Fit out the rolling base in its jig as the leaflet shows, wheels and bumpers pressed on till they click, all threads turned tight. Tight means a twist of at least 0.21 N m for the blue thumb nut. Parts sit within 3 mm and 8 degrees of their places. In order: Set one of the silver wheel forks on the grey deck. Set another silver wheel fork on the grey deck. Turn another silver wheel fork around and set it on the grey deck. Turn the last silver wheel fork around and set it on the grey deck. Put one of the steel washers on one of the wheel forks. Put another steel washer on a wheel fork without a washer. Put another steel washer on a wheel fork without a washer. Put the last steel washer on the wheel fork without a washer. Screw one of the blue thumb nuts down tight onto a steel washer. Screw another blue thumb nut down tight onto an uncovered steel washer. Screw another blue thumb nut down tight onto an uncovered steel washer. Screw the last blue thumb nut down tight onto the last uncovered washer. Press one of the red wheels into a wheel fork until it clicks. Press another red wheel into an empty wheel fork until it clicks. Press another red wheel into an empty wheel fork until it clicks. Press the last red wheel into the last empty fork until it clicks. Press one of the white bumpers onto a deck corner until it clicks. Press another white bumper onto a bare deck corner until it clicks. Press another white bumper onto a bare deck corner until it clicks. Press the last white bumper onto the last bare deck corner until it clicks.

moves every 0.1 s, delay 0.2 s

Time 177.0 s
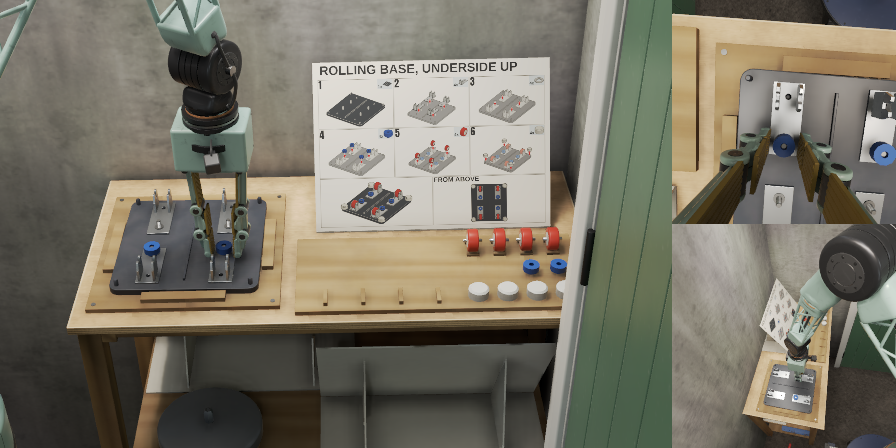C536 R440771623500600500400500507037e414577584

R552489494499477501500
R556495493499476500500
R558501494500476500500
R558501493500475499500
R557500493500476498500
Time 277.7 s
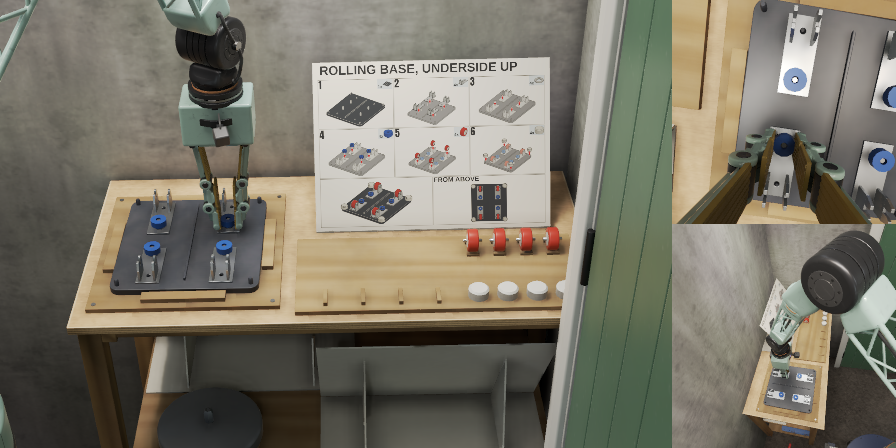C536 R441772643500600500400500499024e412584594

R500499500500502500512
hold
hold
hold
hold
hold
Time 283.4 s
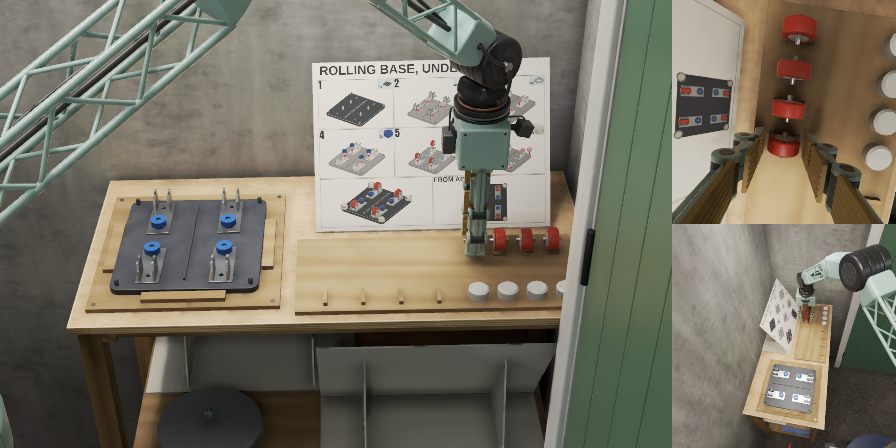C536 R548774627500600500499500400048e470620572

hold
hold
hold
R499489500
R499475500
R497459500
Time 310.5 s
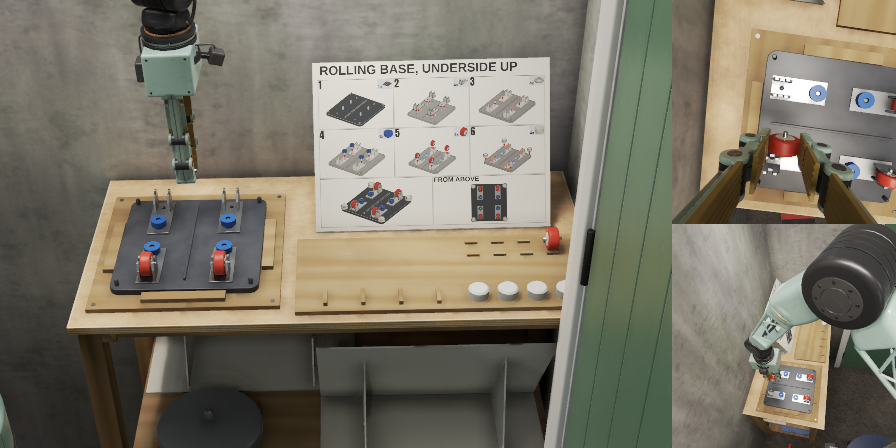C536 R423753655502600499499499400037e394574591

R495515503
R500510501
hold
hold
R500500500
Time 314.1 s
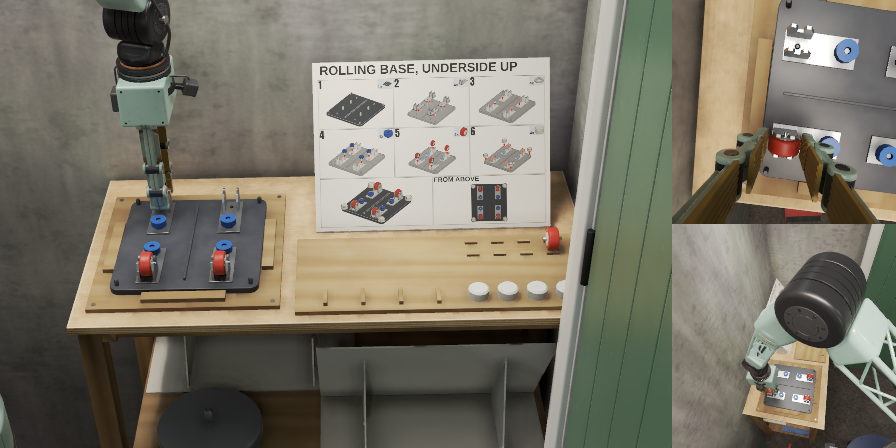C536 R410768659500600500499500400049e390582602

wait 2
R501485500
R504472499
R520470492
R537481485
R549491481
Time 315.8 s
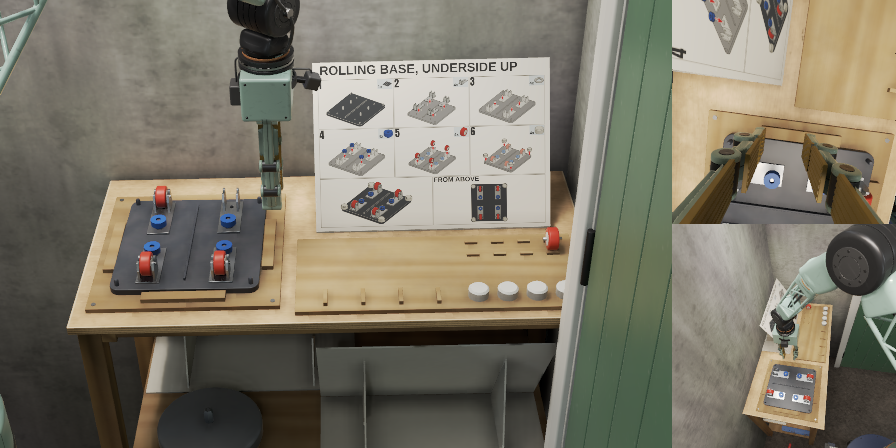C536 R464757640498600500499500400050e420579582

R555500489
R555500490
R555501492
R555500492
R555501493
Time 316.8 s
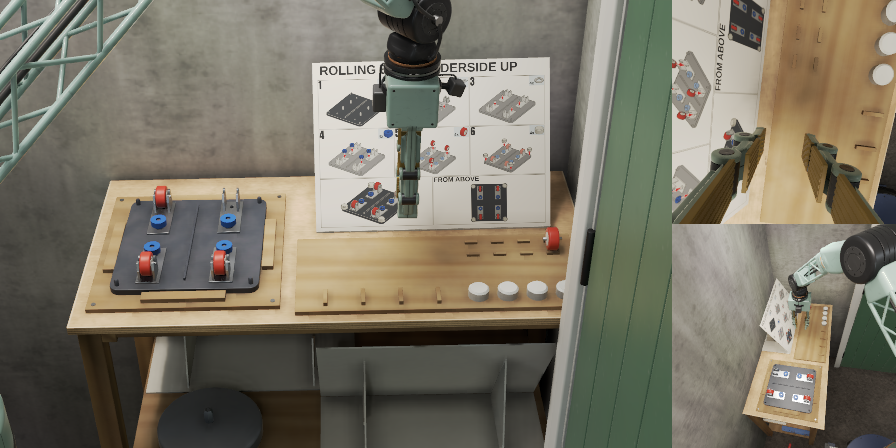C536 R522757632498600500499500400050e451597573

R556500495
R556501495
R556501495
R555502494
R553501495
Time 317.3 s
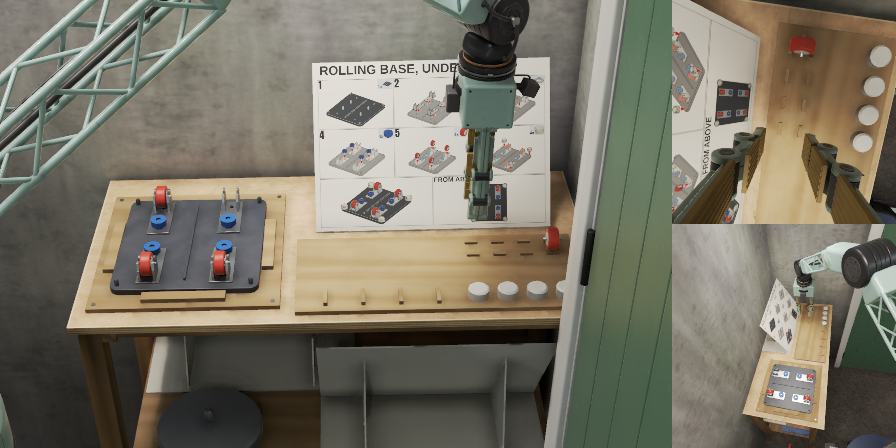C536 R548757629498600499499499400050e466613571

R550503496
R545505497
R536509497
R527512498
R515515501
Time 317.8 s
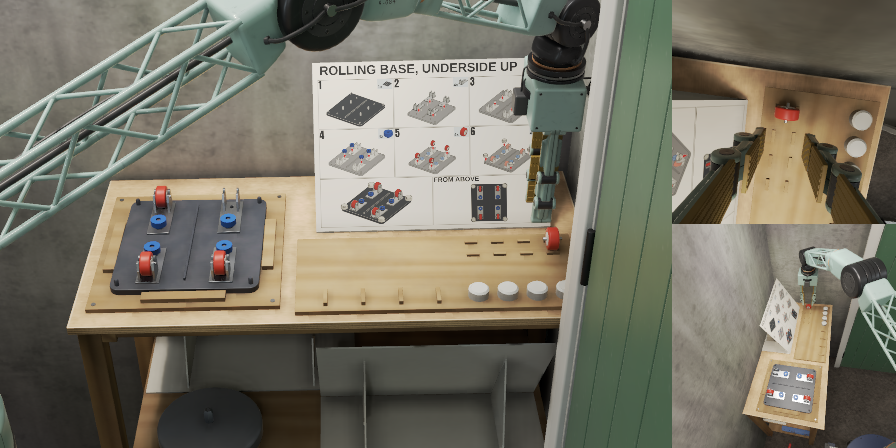C536 R576758627498600499499499400050e480637568

R506516502
R501510502
R500503501
hold
hold
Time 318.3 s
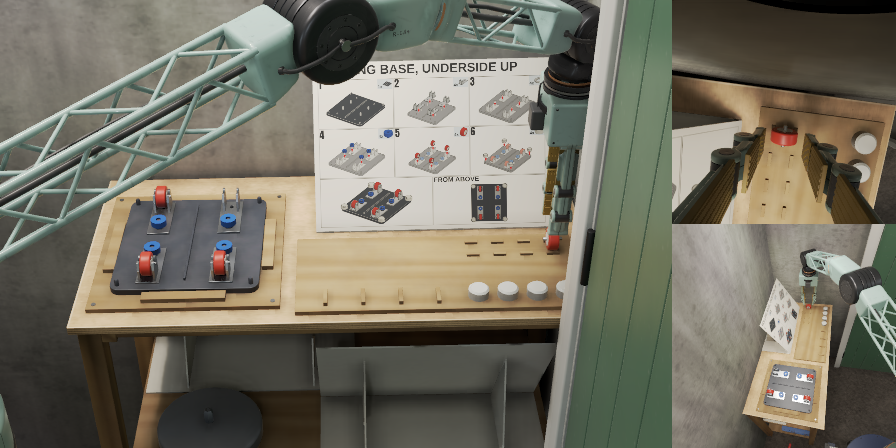C536 R582764627499600500499500400050e485648568

R500508500
R500516500500499500500
R500521500
R500518500
R500514500
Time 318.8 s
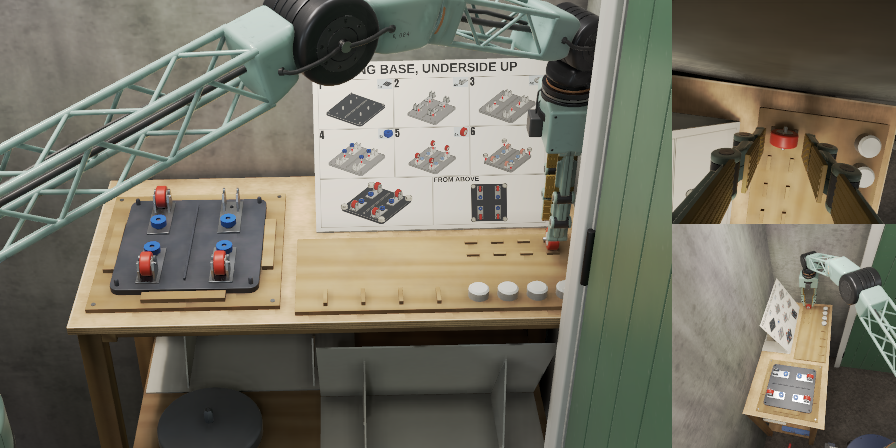C536 R582768627500600500499500400050e485649568

R500512500
R500506500
hold
hold
R500500500500500500479
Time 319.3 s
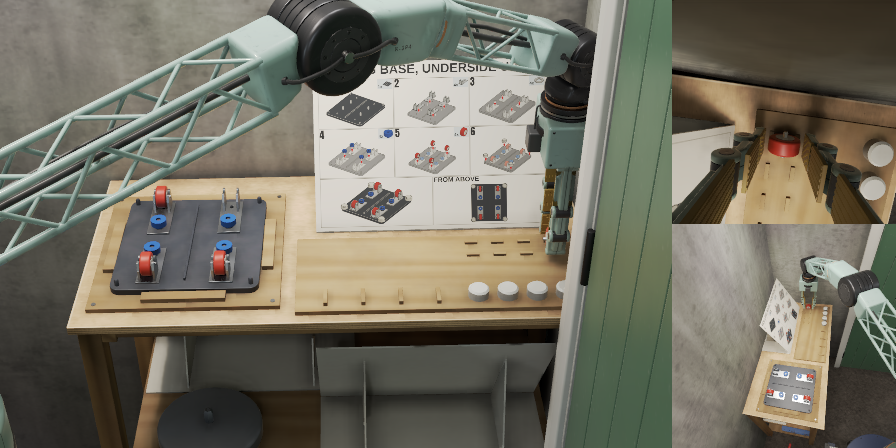C536 R582774627500600500500500400050e486653569

hold
hold
hold
hold
hold
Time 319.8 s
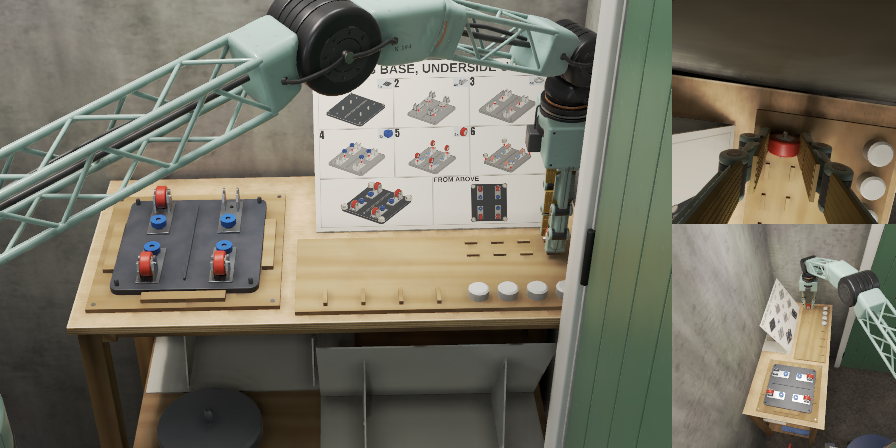C536 R582774626500600500500500400038e486653569

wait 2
R500489500
R499476500
R497460500
R492455501500500500500
R479459502
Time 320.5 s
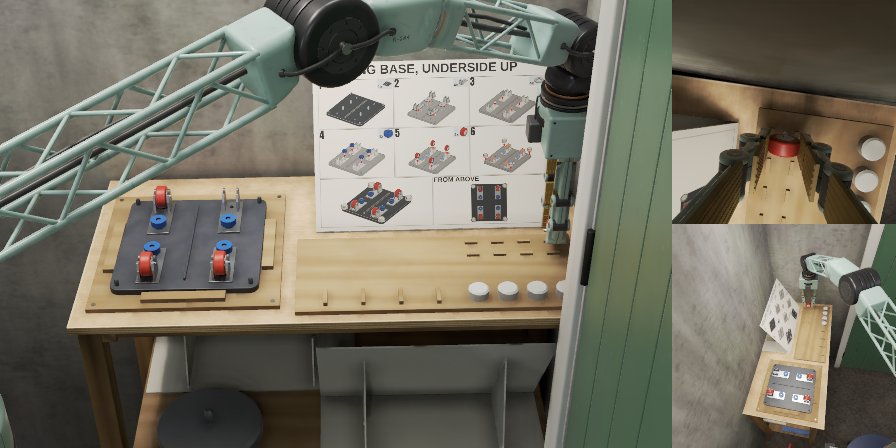C536 R582767626500600500500500400037e485650569

R464470504
R452485506
R447494507
R445499506
R444499506
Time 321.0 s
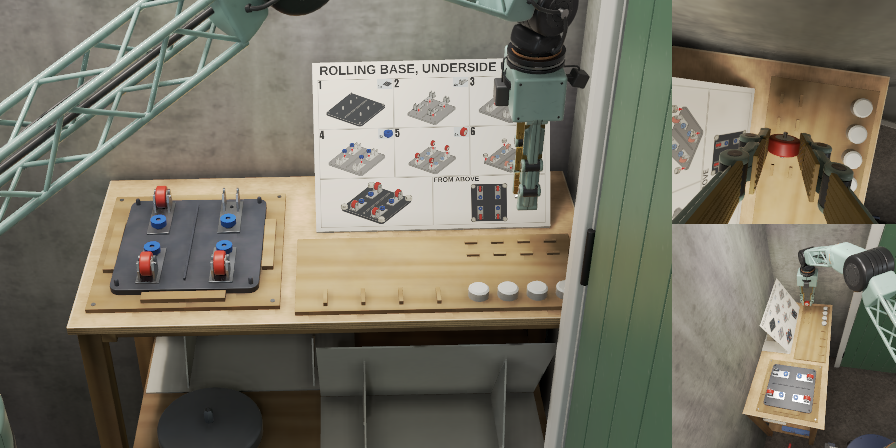C536 R566752628502600501500501400037e475624568

R444499506
R444499507
R444500506
R444499506
R445500506
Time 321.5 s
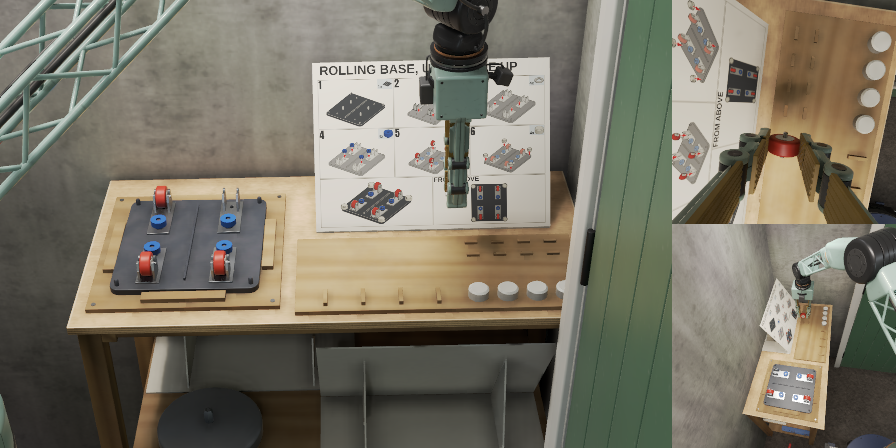C536 R536752631502600501499501400037e459603570

R445500507
R445500507
R445499508
R445500509
R445500510
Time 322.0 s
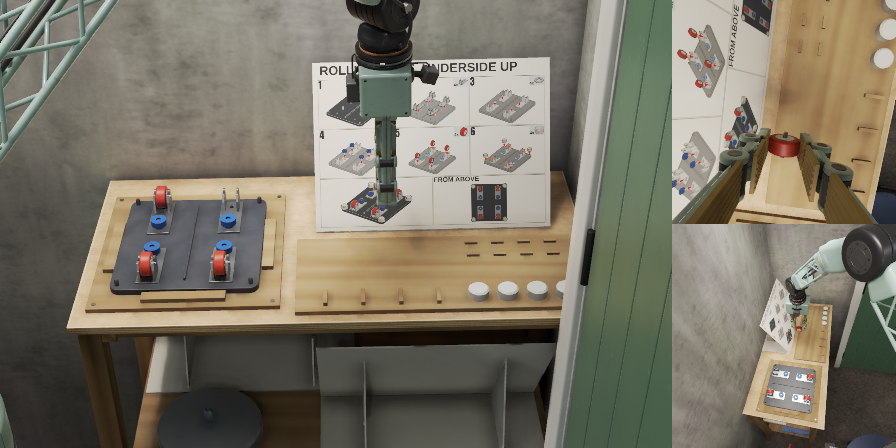C536 R507752634502600500499500400037e443589573

R446500512500501502500
R446499514
R447500517
R448500521
R451500525
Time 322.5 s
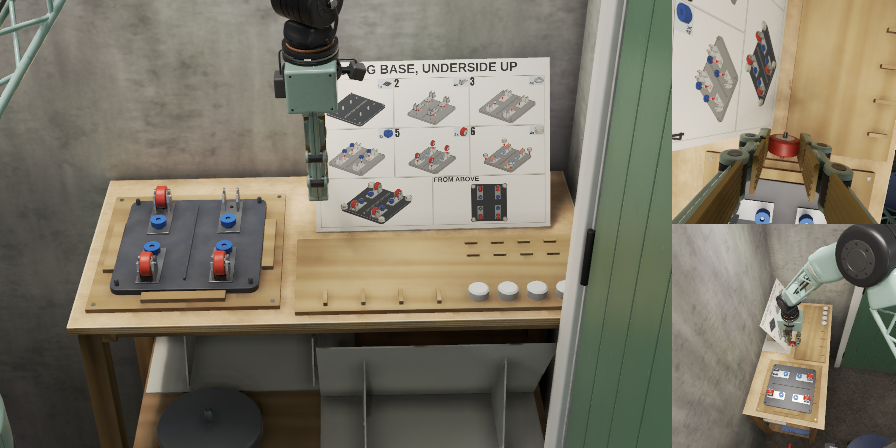C536 R479752639502600501498501400037e428580578

R455501529
R460502530
R465503529
R473507524
R480511518
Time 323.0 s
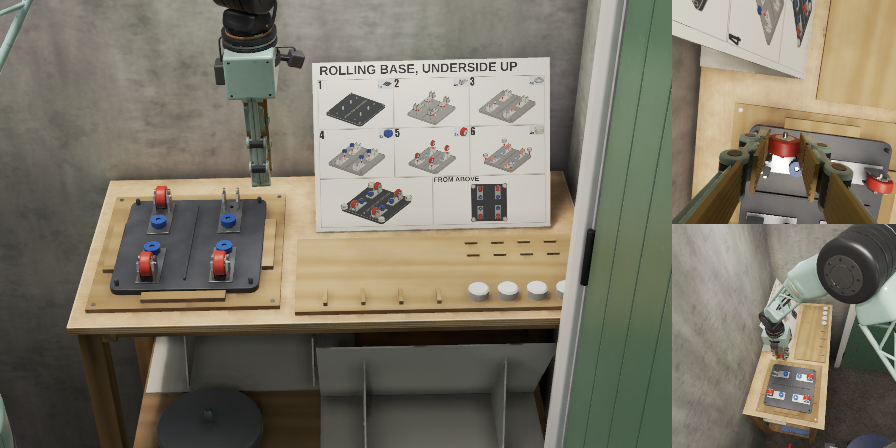C536 R454753652501600500498500400037e413579586

R490515510
R496514504501500501500
R500509501
hold
hold
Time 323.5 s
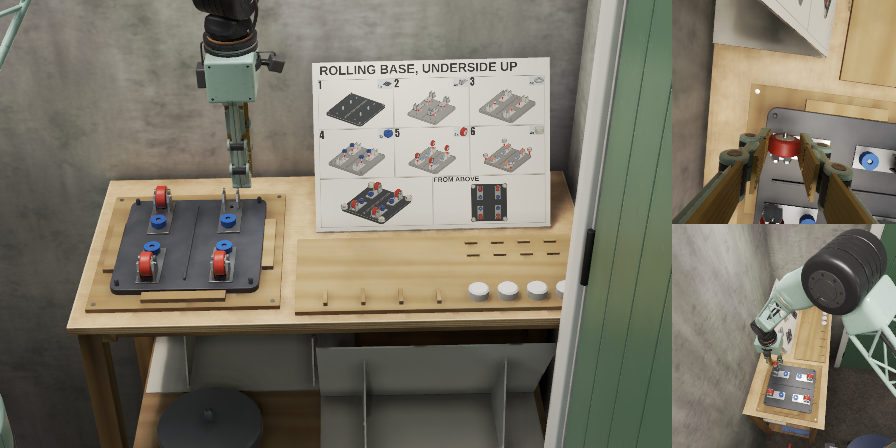C536 R447758659501600500499500400037e410583593

R500500500
R498501500
R488503500
R479504500500499500500
R482506500
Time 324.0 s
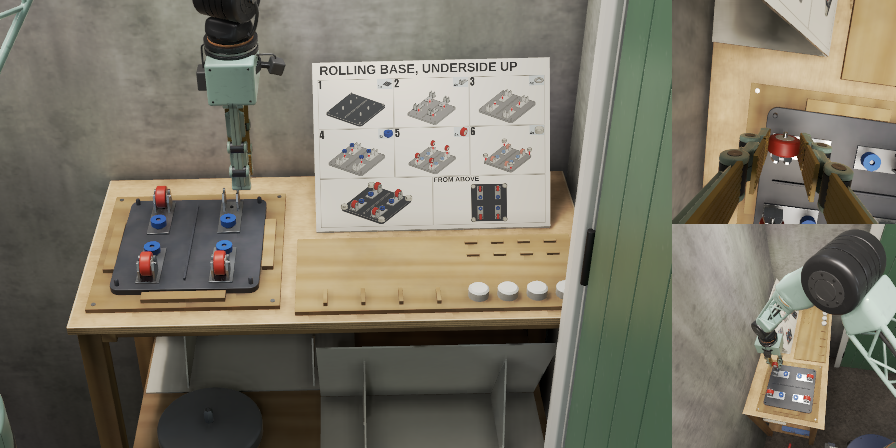C536 R447759659500600500499500400037e410583593

R493508499
R500511500
R501512500
R500511500
R500509500
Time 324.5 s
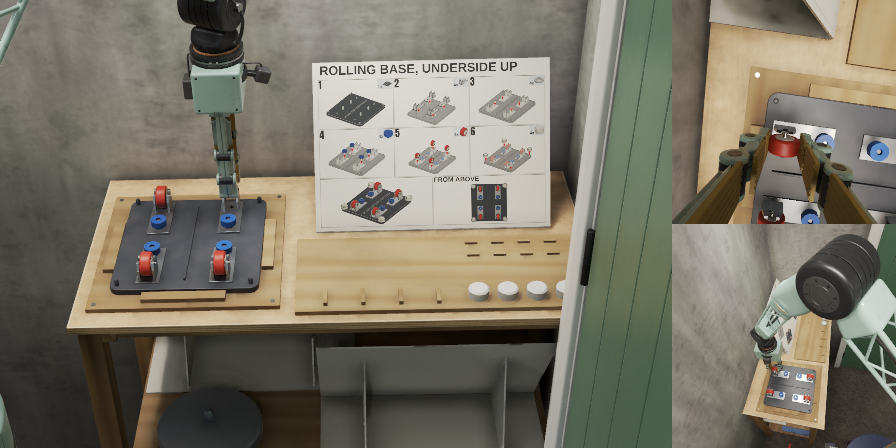C536 R441763658500600500500500400037e407584596

R500508500
R500507500
R500506500
R500506500
R500505500
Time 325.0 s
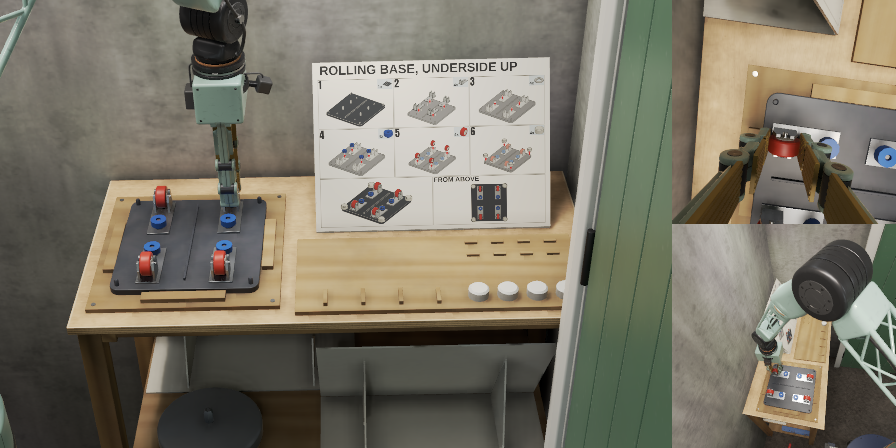C536 R441768658500600500499500400037e409587598

R500506500
hold
R500507500
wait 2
R500504500
R500501500
R500500500
R500499500
hold
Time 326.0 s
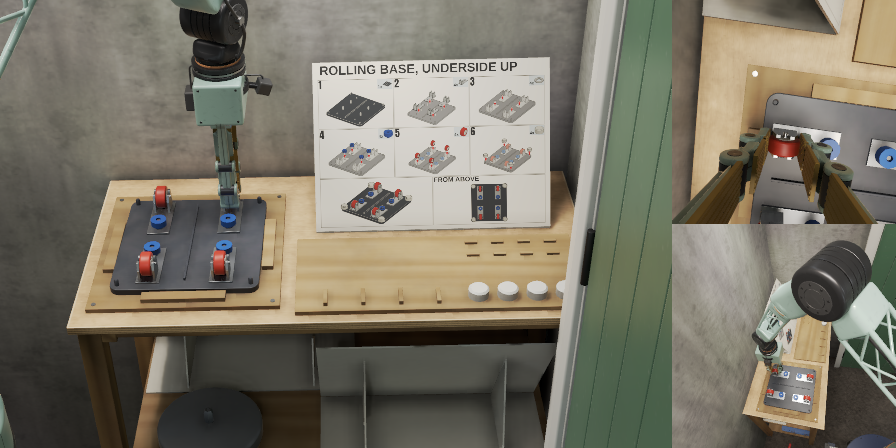C536 R441769658500600500499500400037e409588598

hold
hold
R500499500500500500512
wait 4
R500500500
hold
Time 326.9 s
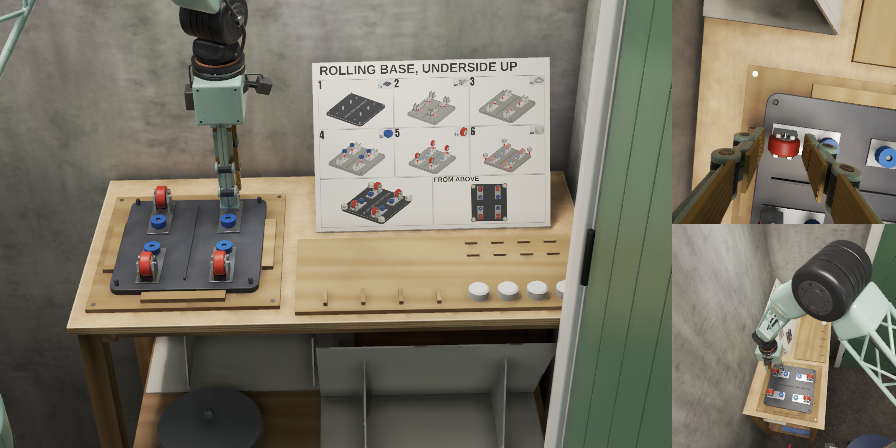C536 R441768658500600500499500400050e409587598

hold
R500486499
R503473497500501500500
R516470486500502500500
R532481476500503500494
R542492468499504501500
R544497467499505501500
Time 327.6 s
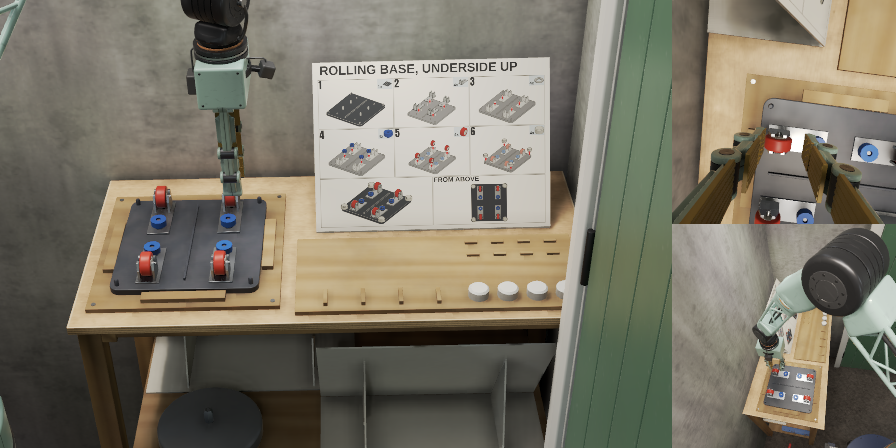C536 R445759655501600501498501400050e408582593

R545501468499505500500
R546501468499504499500
R546500470499504499500
R547500471499505499500
R547500472499504499500
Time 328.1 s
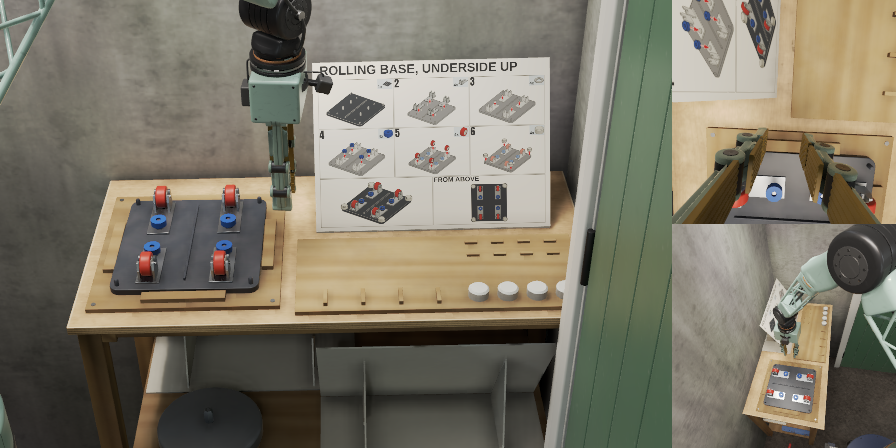C536 R469757639499600501490501401044e423580582

R547500472499504498500
R548500472499504498500
R548500473500505498500
R548501472499505499500
R548501472499504499500
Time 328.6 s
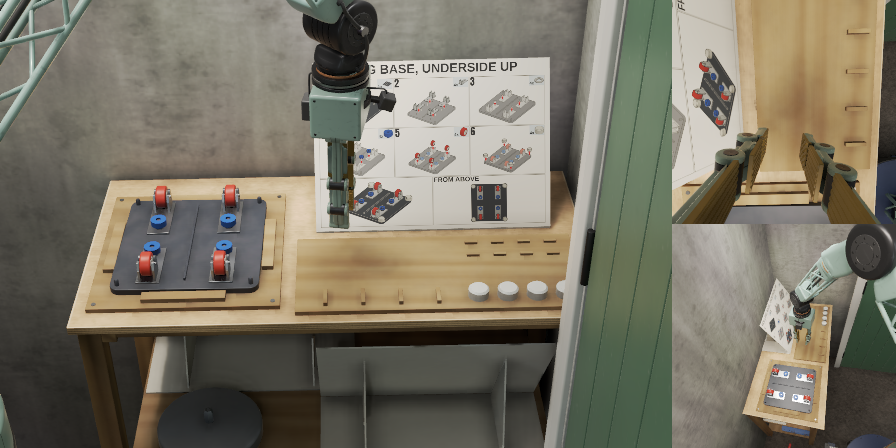C536 R494757624499600501482500402044e437583572

R548501473499504498500
R548500472500504498500
R548500473500504498500
R548500473499504499500
R546500474499505499500
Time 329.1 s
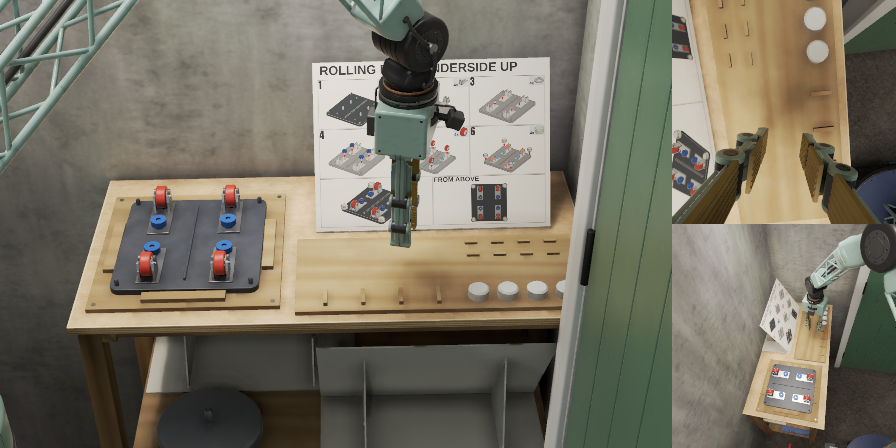C536 R519758610499600501474500403044e451588562

R546502474499505498500
R541506476500504498500
R533511481500503498500
R521521488500503498500
R510525495
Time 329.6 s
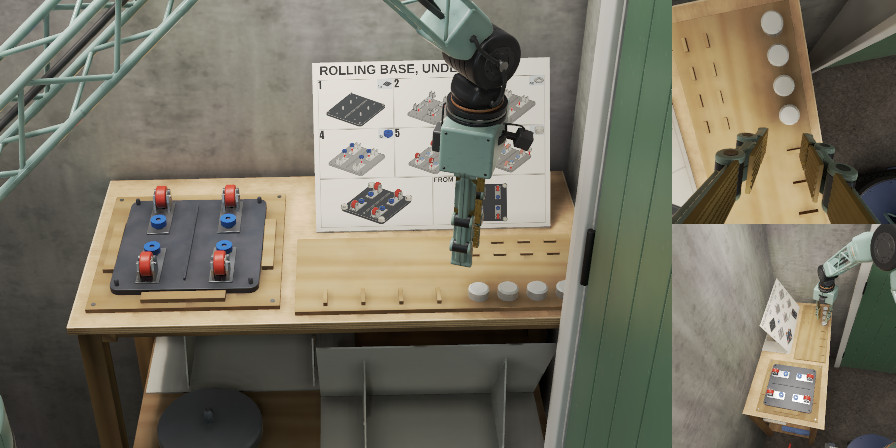C536 R542759597498600501467500406044e464596554

R503523499499501498500
R501517500
R499509500
hold
hold
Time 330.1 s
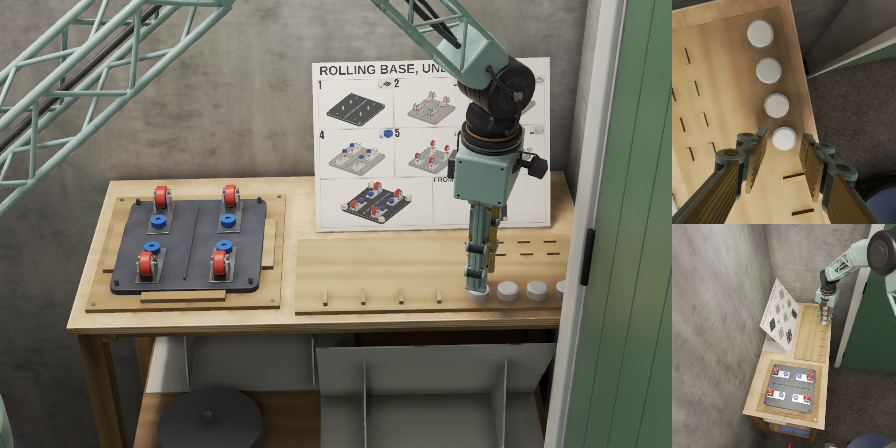C536 R547769595499600500465500406044e471604554

hold
R500501501
hold
hold
hold
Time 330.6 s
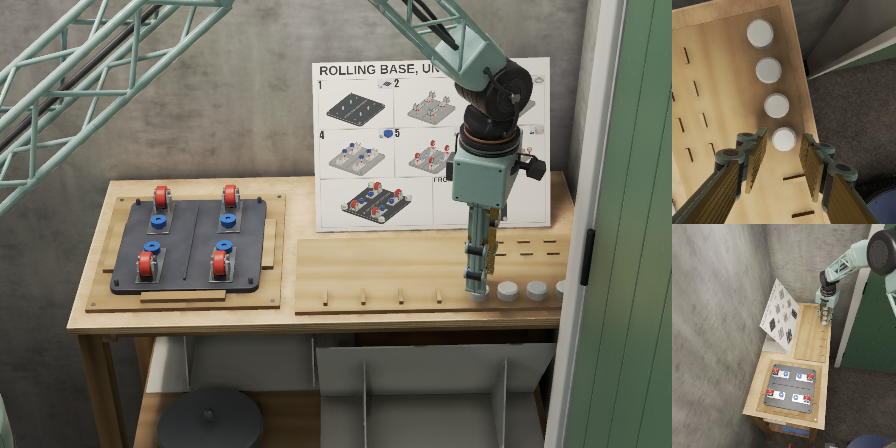C536 R546769595500600500465500406044e471604554

R500508500
R500515500
R500518500
R499512499
R500507499
R500503500
